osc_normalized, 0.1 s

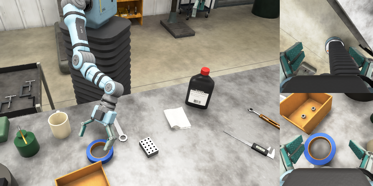R 411 -643 64, -4 -70 -71, -100 5 0, 120. L 553 211 336, 0 0 -100, 0 -100 0, 120. Camera 791 -1044 786, -32 69 -65, 90 44 3

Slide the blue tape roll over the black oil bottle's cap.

[0.049, 0.038, 0.002, 0.001, 0.003, 0.016, -1.00, 0.000, 0.000, 0.000, 0.000, 0.000, 0.000, -1.00]
